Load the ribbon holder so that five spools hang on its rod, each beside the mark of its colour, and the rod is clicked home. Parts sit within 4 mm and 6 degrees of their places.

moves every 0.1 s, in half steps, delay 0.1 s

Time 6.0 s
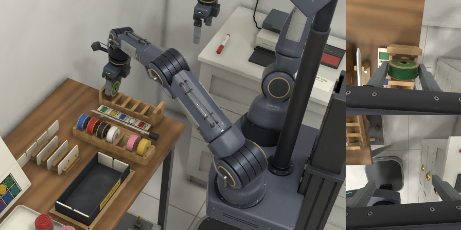C543 R548783663500600500538500593110e624716644 L473833642486599507545500589057e519752573

L501500497
L501502497
L501506497
L501516497
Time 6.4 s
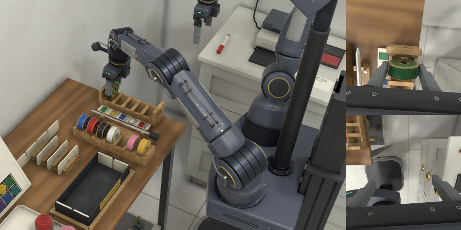C543 R548783663500600500538500593110e624716644 L473834642487599507545500589057e519753573

L501526496
L501530496
L501526497500500500513
L502514499
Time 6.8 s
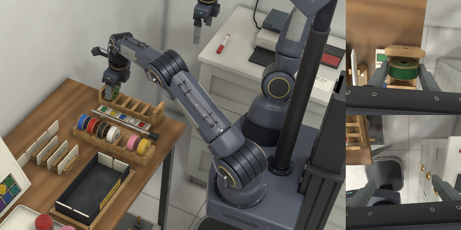C543 R548783663500600500538500593110e624716644 L473839642487599507545500589057e518754574

L501504497
hold
hold
hold
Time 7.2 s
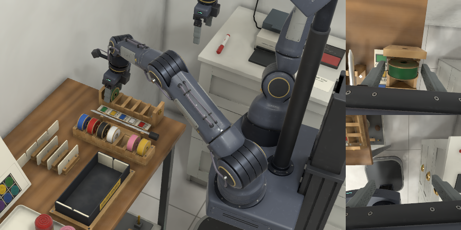C543 R548783663500600500538500593110e624716644 L473841642487599506545500589070e518755575

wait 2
L501480497
L502460493
L512434477
L523424453499500498500e507440449
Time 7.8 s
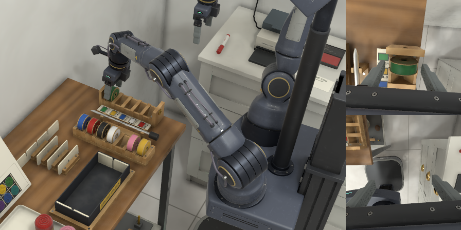C543 R548783663500600500538500593110e624716644 L473836642486599507545500589070e518753574

L536438423498500494500
L545472399496500493500
L551492391496500493500
L552498389496498493500
